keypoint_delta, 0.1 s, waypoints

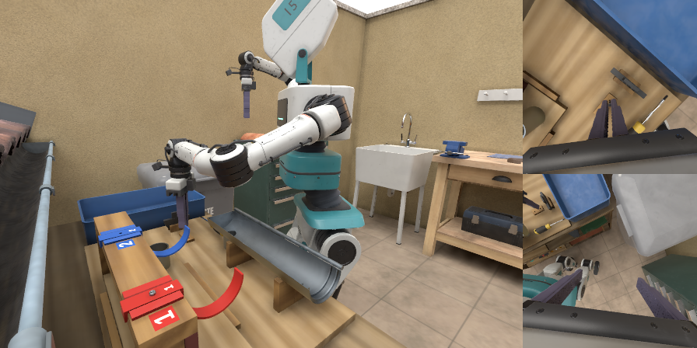R -73 16 1284, 0 100 0, -9 0 100, 128. L -261 373 805, 0 100 0, 8 0 100, 8. Base. Camera 438, 0 24 97, 100 -1 0

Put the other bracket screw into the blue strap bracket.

R499500500 L500479496492500494507500504 B500500500
